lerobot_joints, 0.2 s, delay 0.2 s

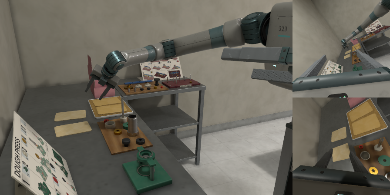R joints 63 55 -66 84 31 -87 -37, 721 -611 214, 33 -60 -73, -79 24 -56, 70. L joints 24 28 11 132 -79 77 -45, 489 151 477, 28 -96 -7, -87 -22 -44, 128. Torso joints 836. Base. Camera 885 560 583, -34 -88 -33, -93 36 -1
{"right_j1.pos": 62.5, "right_j2.pos": 55.2, "right_j3.pos": -66.4, "right_j4.pos": 84.3, "right_j5.pos": 31.2, "right_j6.pos": -87.3, "right_j7.pos": -36.7, "right_grip.pos": 55, "left_j1.pos": 24.3, "left_j2.pos": 27.9, "left_j3.pos": 11.4, "left_j4.pos": 132.2, "left_j5.pos": -78.9, "left_j6.pos": 77.2, "left_j7.pos": -45.3, "left_grip.pos": 100, "t1.pos": 836.3, "forward.pos": 0.0, "left.pos": 0.0, "turn_left.pos": 0.0}

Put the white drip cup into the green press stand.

{"right_j1.pos": 64.3, "right_j2.pos": 45.8, "right_j3.pos": -72.8, "right_j4.pos": 70.2, "right_j5.pos": 34.1, "right_j6.pos": -98.6, "right_j7.pos": -42.8, "right_grip.pos": 55, "left_j1.pos": 24.4, "left_j2.pos": 27.9, "left_j3.pos": 11.5, "left_j4.pos": 132.2, "left_j5.pos": -78.8, "left_j6.pos": 77.2, "left_j7.pos": -45.3, "left_grip.pos": 100, "t1.pos": 836.0, "forward.pos": 0.0, "left.pos": 0.0, "turn_left.pos": 0.0}
